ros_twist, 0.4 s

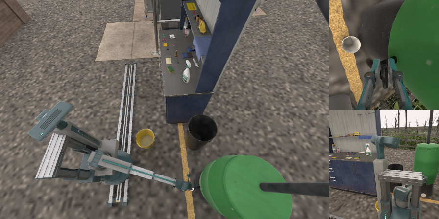R 981 -279 403, 59 -1 -81, 81 -1 59, 16. Base. Camera 685 -239 2069, 2 51 -86, 100 -7 -2

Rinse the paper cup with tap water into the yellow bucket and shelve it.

twist: {linear: {x: -0.016, y: -0.002, z: 0.002}, angular: {x: 0.01, y: -0.01, z: 0.55}}
gripper: {position: 0.000}
cmd_vel: {linear: {x: 0.000, y: 0.000}, angular: {z: 0.000}}
